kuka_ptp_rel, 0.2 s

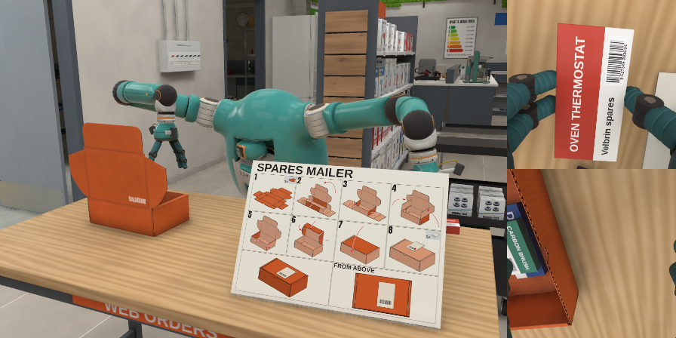R joints 121 78 -75 125 103 -88 -96, 430 -180 144, 9 1 -100, -98 16 -8, 126, tips 0 -75 146, 12 74 147, -12 74 147. L joints 103 97 -83 60 -87 86 -2, 490 677 112, -3 23 -97, 98 18 2, 49, tips 0 33 145, 12 -33 146, -12 -34 146. Torso joints 380. Base. Camera 1622 807 501, -85 -47 -24, -48 88 -1

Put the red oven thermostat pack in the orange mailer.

R: PTP_REL {A1 0.01, A2 -0.08, A3 -0.02, A4 -0.08, A5 -0.01, A6 -0.02, A7 0.00}
R: GRIP(125.8)
L: PTP_REL {A1 1.18, A2 1.50, A3 0.94, A4 5.81, A5 -1.11, A6 1.95, A7 3.89}
L: GRIP(34.6)
